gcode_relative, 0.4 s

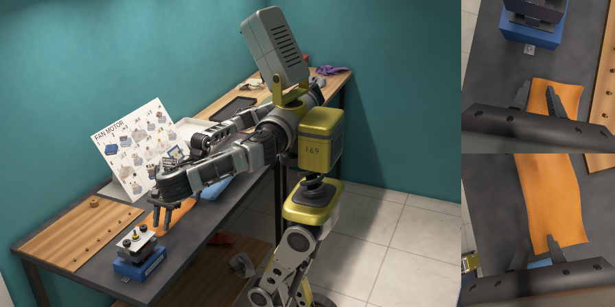R 373 158 36, 4 37 -93, 100 -3 4, 35. L 377 358 36, 4 37 -93, 100 -2 3, 33. Base. Camera -476 1312 970, 44 -76 -47, -88 -47 -7

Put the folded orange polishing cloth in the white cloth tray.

T1 G91 G1 X0.1 Y-0.3 Z-15.5
T2 G91 G1 X-0.1 Y0.0 Z-15.2
